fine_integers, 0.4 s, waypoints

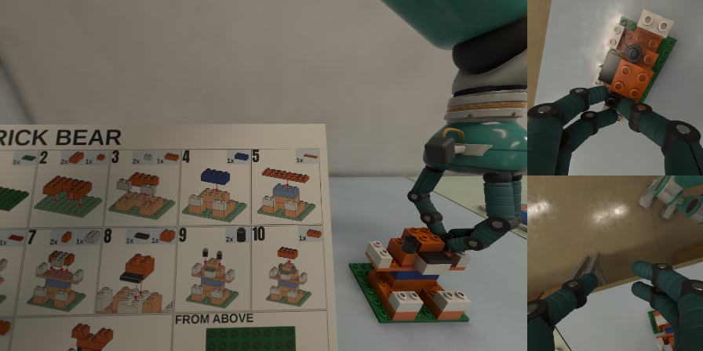R 333 -237 216, -1 0 -100, -52 86 1, 34, tips 0 -26 145, 12 25 147, -12 24 146. L 491 20 123, -11 -11 -99, 43 89 -15, 3, tips 0 10 145, 12 -14 147, -12 -4 143. Base. Head 45 23. Camera 174 65 290, 65 65 -39, 70 -71 0
33288,-23748,21582,8365,-30139,-26,3353,0,-2623,14539,1152,2475,14689,-1151,2406,14613,49126,2004,12266,-6796,-29741,2084,271,0,1048,14458,1152,-1448,14677,-1151,-418,14253,0,0,0,7806,3994

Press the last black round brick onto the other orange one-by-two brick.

33256,-23733,21556,8414,-30140,-90,3387,0,-2670,14509,1151,2487,14684,-1151,2357,14643,49055,2072,11902,-6804,-29744,2061,0,0,161,14088,1151,-46,14161,-1152,-407,14256,-19,-5,4,7789,3994
